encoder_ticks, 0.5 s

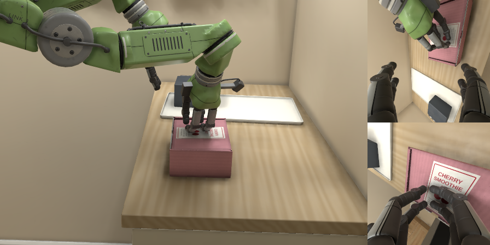R joints -1 -12 69 36 66 -110 130, 516 -63 82, 2 50 -87, -3 -87 -50, 5, tips 18 -11 146, 18 9 146, -18 10 146, -18 -11 146. L joints -26 -50 86 75 20 -84 31, 499 13 207, 61 -21 -77, -72 26 -64, 126, tips 19 74 147, 18 -74 147, -18 -74 147, -18 74 147. Torso joints 781. Base. Camera 119 -1111 481, 31 89 -34, 95 -32 3
2033,1907,2838,2453,2794,791,3526,5,18,-11,146,18,9,146,-18,10,146,-18,-11,146,1750,1475,3028,2903,2273,1088,2401,126,19,74,147,18,-74,147,-18,-74,147,-18,74,147,781,0,0,2048

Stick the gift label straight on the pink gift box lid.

2046,1829,2886,2491,2804,773,3527,6,18,-11,146,18,11,146,-18,11,146,-18,-11,146,1750,1475,3028,2903,2273,1088,2401,126,19,75,147,18,-74,147,-18,-74,147,-18,74,147,782,0,0,2048
